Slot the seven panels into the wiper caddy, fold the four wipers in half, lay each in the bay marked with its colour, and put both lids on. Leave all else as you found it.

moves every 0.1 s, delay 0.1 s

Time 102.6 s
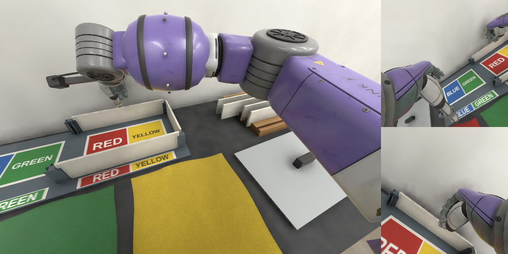C541 R445562347491597523458475587013t515533624i521561626m504561625r488561621e536525314 L388530276500600500535500406096t515512623i521394624m504394625r488393622e382529197 E480541

R518498505499501500500e517497502
R524497506e522495502
R531496508498501500500e528497502
R537496510e535498501
R541495511498501499500
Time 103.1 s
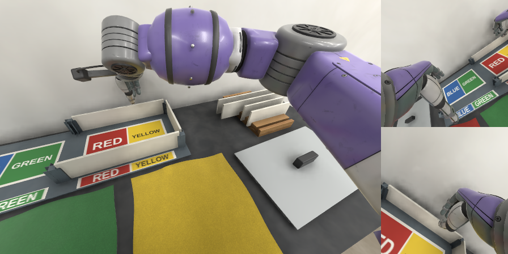C541 R455560350491597522459476588013t515533624i521561626m504561625r488561621e546523315 L388530276500600500535500406096t515512623i521394624m504394625r488393622e382529197 E480541

R543495511498501499500
R543495511497501499500
R544496512e540498493
R544496511498501499500
R543496510498501499500
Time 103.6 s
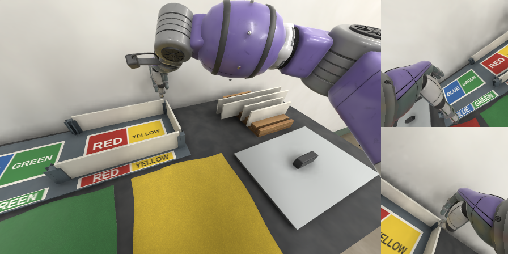C541 R479558356492598518460480589013t515533624i521561626m504561625r488561621e566523313 L388530276500600500535500406096t515512623i521394624m504394625r488393622e382529197 E480541

R543497511497501499500
R543498511
R544499511498501500500
R544500510498501499500e532503485
R544501510498501499500e530502484
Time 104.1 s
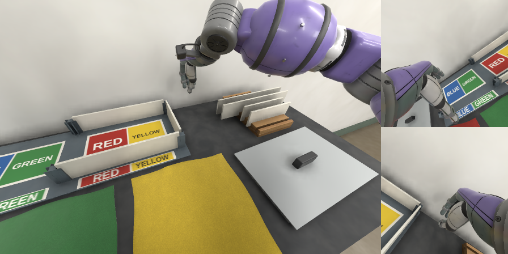C541 R501557361493599515461484591013t515533624i521561626m504561625r488561621e583525308 L388530276500600500535500406096t515512623i521394624m504394625r488393622e382529197 E480541

R543502510498501499500e527502484
R544503510e526503483
R543504510498501499500
R544505510
R543505510498501500500
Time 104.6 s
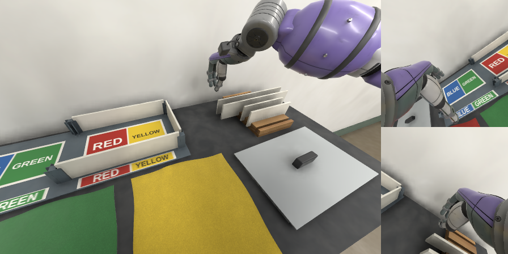C541 R524558366495599512462487592013t515533624i521561626m504561625r488561621e597526299 L388530276500600500535500406096t515512623i521394624m504394625r488393622e382529197 E480541

R544505510
R543505509499501499500
R542505509499501499500
R540505508498501499500
R535505508
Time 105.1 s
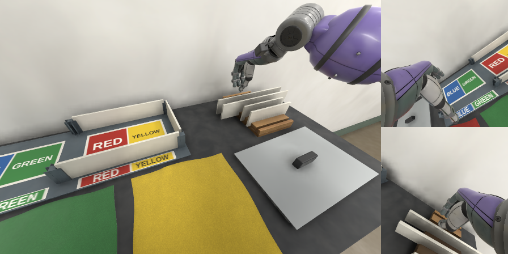C541 R546561371496599510463489592013t515533624i521561626m504561625r488561621e607529291 L388530276500600500535500406096t515512623i521394624m504394625r488393622e382529197 E480541

R528504506
R520503505
R514502503
R508501502
hold
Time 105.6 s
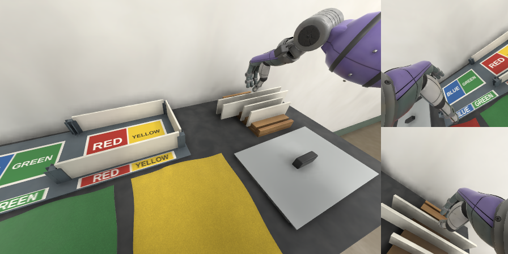C541 R558563374496600509464491593013t515533624i521561626m504561625r488561621e610531287 L388530276500600500535500406096t515512623i521394624m504394625r488393622e382529197 E480541

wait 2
R499501500499500500500
R499502500
R500503500
R500505499500500499500
R500506499
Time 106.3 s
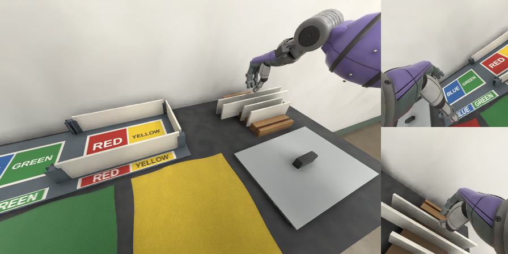C541 R558563374496600508464491593013t515533624i521561626m504561625r488561621e610531287 L388530276500600500535500406096t515512623i521394624m504394625r488393622e382529197 E480541

R500506500
R500506500
R500506500
R500507500
R500506500e501497500
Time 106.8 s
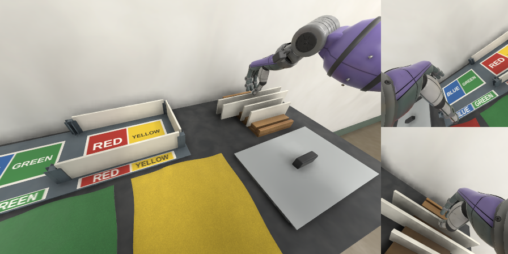C541 R558566374497600508464492593013t515533624i521561626m504561625r488561621e611532287 L388530276500600500535500406096t515512623i521394624m504394625r488393622e382529197 E480541

R500506500
R500505500
R500507500
R500506500
R500504500
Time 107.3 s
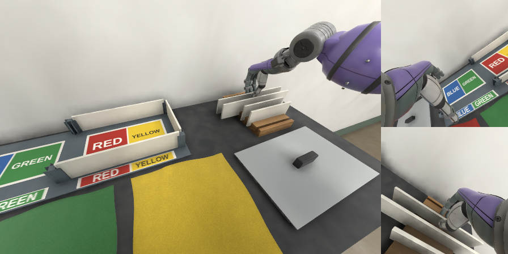C541 R558569374497600508464492593013t515533624i521561626m504561625r488561621e611531286 L388530276500600500535500406096t515512623i521394624m504394625r488393622e382529197 E480541

R500502500
hold
hold
hold
R501500500t500504500i500494499m500496500r500496500
hold
